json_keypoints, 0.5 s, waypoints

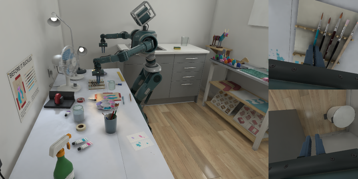R 420 -624 149, 1 -1 -100, 100 0 1, 12. L 525 173 32, -1 -1 -100, 100 1 -1, 5. Base. Camera 558 1793 685, -22 -88 -42, -97 22 3
{"right": {"points": [419.7, -623.0, 269.2, 404.2, -624.1, 149.1, 436.6, -624.1, 149.3]}, "left": {"points": [525.5, 175.1, 151.9, 536.8, 173.5, 31.9, 512.2, 173.2, 32.1]}, "base": [0.0, 0.0, 0.000]}

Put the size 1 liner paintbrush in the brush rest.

{"left": {"points": [525.6, 174.5, 148.1, 534.6, 173.0, 28.1, 514.6, 172.6, 28.2]}, "base": [0.0, 0.1, 0.000]}
